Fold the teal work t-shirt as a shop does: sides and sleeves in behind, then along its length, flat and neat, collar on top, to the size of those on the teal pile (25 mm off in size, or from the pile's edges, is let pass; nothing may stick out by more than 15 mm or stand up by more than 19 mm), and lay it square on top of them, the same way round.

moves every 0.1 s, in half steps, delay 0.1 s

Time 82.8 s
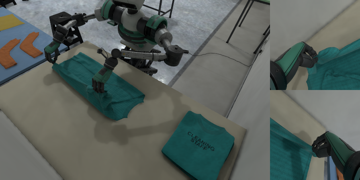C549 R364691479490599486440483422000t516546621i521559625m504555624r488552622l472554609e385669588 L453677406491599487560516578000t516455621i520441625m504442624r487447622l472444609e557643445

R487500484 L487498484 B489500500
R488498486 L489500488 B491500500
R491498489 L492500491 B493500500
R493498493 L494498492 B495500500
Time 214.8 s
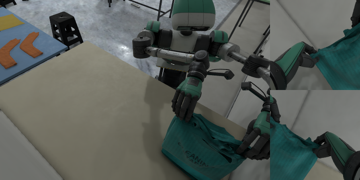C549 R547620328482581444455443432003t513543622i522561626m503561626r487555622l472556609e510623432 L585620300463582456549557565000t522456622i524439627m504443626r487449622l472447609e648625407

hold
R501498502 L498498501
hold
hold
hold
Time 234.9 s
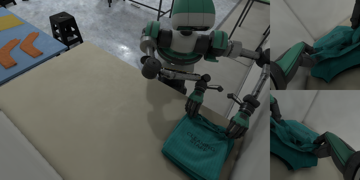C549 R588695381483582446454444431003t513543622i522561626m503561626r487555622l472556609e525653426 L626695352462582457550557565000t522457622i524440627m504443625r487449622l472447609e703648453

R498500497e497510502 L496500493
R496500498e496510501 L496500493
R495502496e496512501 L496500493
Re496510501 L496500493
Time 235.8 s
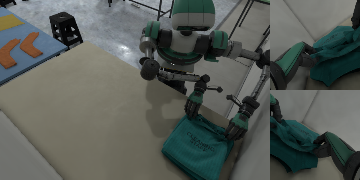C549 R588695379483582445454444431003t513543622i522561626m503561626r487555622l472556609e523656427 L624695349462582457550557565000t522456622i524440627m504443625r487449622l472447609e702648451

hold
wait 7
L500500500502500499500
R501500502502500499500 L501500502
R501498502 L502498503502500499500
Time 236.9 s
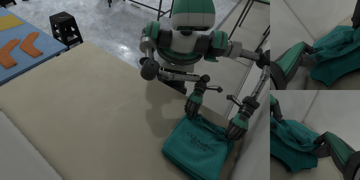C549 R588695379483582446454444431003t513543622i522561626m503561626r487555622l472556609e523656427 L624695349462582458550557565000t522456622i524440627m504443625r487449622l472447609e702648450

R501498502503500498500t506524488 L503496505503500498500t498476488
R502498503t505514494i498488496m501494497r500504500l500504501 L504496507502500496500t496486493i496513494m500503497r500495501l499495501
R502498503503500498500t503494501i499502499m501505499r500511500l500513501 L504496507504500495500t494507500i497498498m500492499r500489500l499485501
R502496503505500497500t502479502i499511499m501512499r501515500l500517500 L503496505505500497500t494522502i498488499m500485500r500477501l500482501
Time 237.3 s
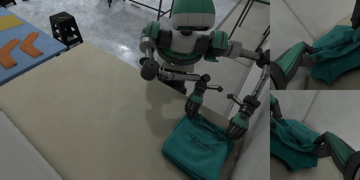C549 R588695380484583447453446430004t513542622i522561626m503562626r487557622l472558610e523656427 L625695351464584459552554566001t521456622i522439626m504442625r487446622l472444609e702648452

R502496503505502497500t502477502i500513500m501512500r501511499l500512500 L503496505505500497500t495525502i500487499m501486500r500482500
R503496505505502497500t501478501i500512500m500510500r500509500l501508499 L504496507505500497500t497522502i500488500m501489500l501491499
R503496505507500496500t500492500i500505500m500503500r500506500l501505499 L504496507506500494500t499508501i500496500m500496500l501494499
R503496505507500496500t500499500i500501500 L504496507506500494500t500501500r500499499
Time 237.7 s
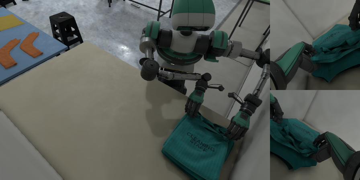C549 R589694381486586451452450428041t515518624i521574625m504575625r488571622l472573610e523656427 L626694352466586463553550568041t515482624i521426625m504426625r487427622l472427610e703648453

R503496505505500497500i500499500m500499500 L503494505507500496500l500498500
R503496505506500498500 L503496505507500496500t500498500
R503496505508502497500 L503496505507500496500
R503496505508502497500 L503496505507500496500
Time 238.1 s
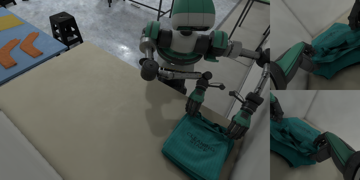C549 R590694382487588455450455426040t515519624i521574625m504574625r488574622l473576609e523657427 L627694353470589467555545571040t515481624i521426625m504426625r487426621l472424609e703647453

R505498504506500498500e502492499 L502496503506500494500
R504498502505500497500e502490499 L501496502504500495500
R502498503505500497500 L501498502505500497500
R502496503506502498500 L502498503505500497500
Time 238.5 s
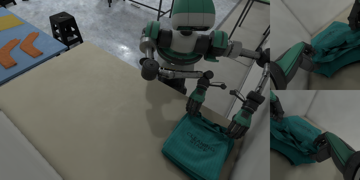C549 R591693383489591459449460424040t515519624i521574625m504574625r488574622l473576609e524656427 L628693354473592470556540572039t515480624i521426625m504426625r487426621l472424609e703647453

R502498503 L499498503505500497500
R501498502502500499500
hold
hold
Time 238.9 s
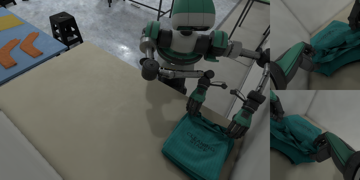C549 R591693384490592462448462423040t515519624i521574625m504574625r488574622l473576609e524656427 L628693354474593473557537573039t515480624i521426625m504426625r487426621l472424609e703647452

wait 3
R502500503 L502500503
R504500507502500499500e504492499 L504500507502500499500
R507500510503500498500e504490499 L508500509
R508500512503500498500e504492499 L509500511502500496500
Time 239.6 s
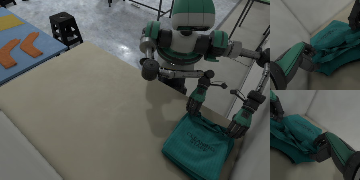C549 R591693384490592462448463423040t515519624i521574625m504574625r488574622l473576609e524655427 L628693355475593473557537574039t515480624i521426625m504426625r487426621l472424609e703647453

R509502513503500498500e506496498 L510502515
R512504514505500497500e506494498 L513502516502500496500
R513502516504500495500e507494500 L514502517505500497500
R514502517504500495500e507494500 L514500517505500497500
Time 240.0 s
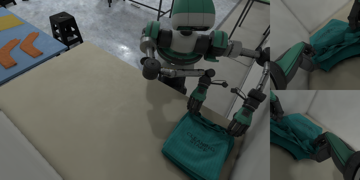C549 R593694387492593465448466422040t515519624i521574625m504574625r488574622l473576609e525654427 L631694358477594475558534574039t515480624i521426625m504426625r487426621l472424609e704647456

R513502520506498494500e507496500 L512500518505500497500
R512502518507498496500e506498498 L512502518507500496500
R513500516505500497500e507498500 L513500516505500497500
R513502516504500495500e507500500 L512502514504500495500
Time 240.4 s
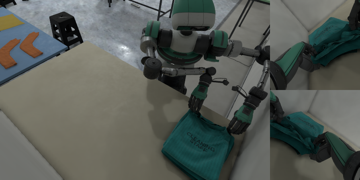C549 R596694391496595468447471420040t515519624i521574625m504574625r488574622l473576609e527653427 L634694362479596479558529576039t515480624i521426625m504426625r487426621l472424609e705647459

R512500514504500495500e503498501 L511500512504500495500
R508500512e504500499 L509500513e502508511
R507500510501500497500e503500501 L507498510502500499500
R506500508501500497500 L504500507503500498500
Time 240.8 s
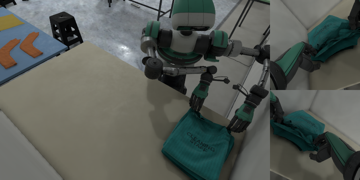C549 R599695394498596471446474420040t515519624i521574625m504574625r488574622l473576609e528653427 L636695364482597481559526576039t515480624i521426625m504426625r487426621l472424609e705647462

R503500505502500499500
L501502502
hold
hold
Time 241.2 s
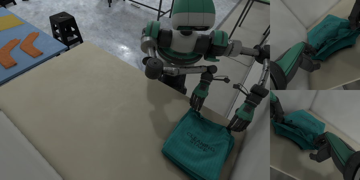C549 R600695395499596472446476420040t515519624i521574625m504574625r488574622l473576609e529653427 L637695366483597483559524577039t515480624i521426625m504426625r487426621l472424609e705647462

hold
hold
R500494500e502490499 L498494501498500501500
R500488500498500501500e503478498 L499488503
R499484503499502503500e506470498 L499484503498500504500
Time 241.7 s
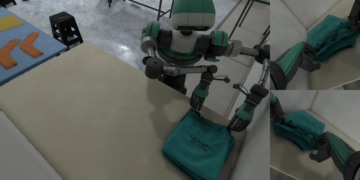C549 R600694395499596471446476420040t515519624i521574625m504574625r488574622l473576609e529652427 L637694366483597482559525577039t515480624i521426625m504426625r487426621l472424609e705647462

R498482504498502504500e507468500 L499480503498500504500
R498478504498502504500e507466500 L499478503497500502500
R499478503497502502500e504468499 L497478502497500502500
R496478498497500502500e500474500 L494478499498500504500
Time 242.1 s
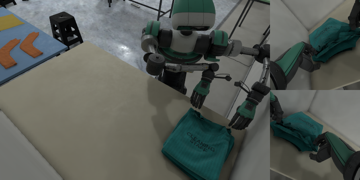C549 R599690396496595470445473421040t515519624i521574625m504574625r488574622l473576609e530645426 L636690366481596480559528576039t515480624i521426625m504426625r487426621l472424609e706647464

R492476496497500502500e496478501 L492478496497500502500
R491478494 L491480494497500502500
R490482492498500501500 L490482492
R492486491 L492486491498500501500
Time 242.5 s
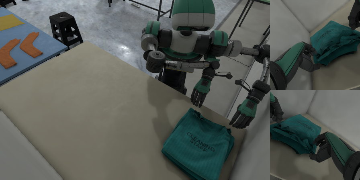C549 R598686395495595468446471421040t515519624i521574625m504574625r488574622l473576609e529641426 L635686365479595478558530576039t515480624i521426625m504426625r487426621l472424609e706648464

R493490493498500501500 L493490493498500501500
R495494496
hold
hold
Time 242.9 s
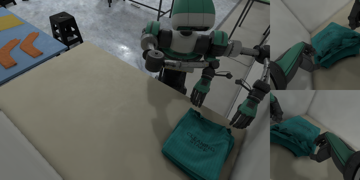C549 R596684393495594467446469422040t515519624i521574625m504574625r488574622l473576609e528640426 L634684364478595478558531575039t515480624i521426625m504426625r487426621l472424609e705647462

hold
Rt504502500i500504501
Rt529517498i501520500m500513503r499505501l499501500
Rt548537486i503542493m500538501r498524501l497510499
Rt548556469i505558477m500557492r497545494l493523494
R500500500t521563456i504545476m500559479r496557480l490536484
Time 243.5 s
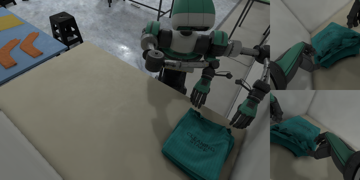C549 R596684393495594467446469422043t543533623i522594625m504589629r487582623l472579609e528640426 L634684364478595478558531575039t515480624i521426625m504426625r487426621l472424609e705647462

Rt494552461i502524483m500537481r497545476l491534480
Rt486530477i501508493l495520487
Rt490512491i501506493m500509491r499511490l498508493
Rt494504498m500507493l499505495
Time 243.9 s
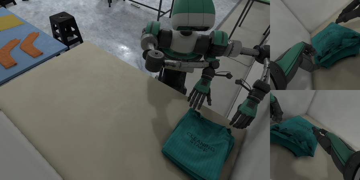C549 R596684393495594467446469422028t562600576i526639602m504646609r483641601l461618590e528640426 L634684364478595478558531575039t515480624i521426625m504426625r487426621l472424609e705647462

Rt496502500r500502498 Lt505498500i500496500
Rt497501501 Lt529484498i501481500m500487503r500495501l500499500
Rt499500500l500501498 Lt549463485i503458493m500462502r499480502l497491499
Rl500501498 Lt548444469i505442478m500440490r498458496l494480495
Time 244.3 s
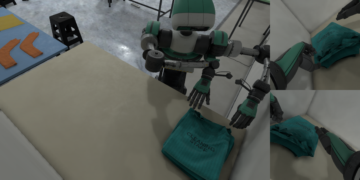C549 R596684393495594467446469422029t556604575i527643597m504653602r482645597l460623585e528640426 L634684364478595478558531575040t523477625i521420626m504423626r487425622l472424609e705647462

Rl500500499 Lt521436456i504452474m501441479r496445483l490465485
Lt492447461i503475482m501464481r497456480l491467482
Rl500499501 Lt488473479
Lt487489493i501496495m500491491r499490491
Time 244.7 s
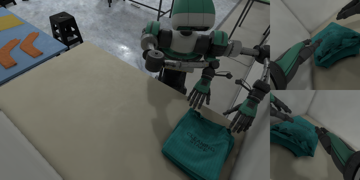C549 R596684393495594467446469422030t555604574i527643596m504653602r482645597l460623584e528640426 L634684364478595478558531575039t573416588i526363604m504360614r484376614l464396601e705647462

Lt494497499m500493493r499493493l499493493
R499498498503498501500 L498500501i500497496
R499498496506498498500 L498502501
R497496492511496495500 L498504501r500498499
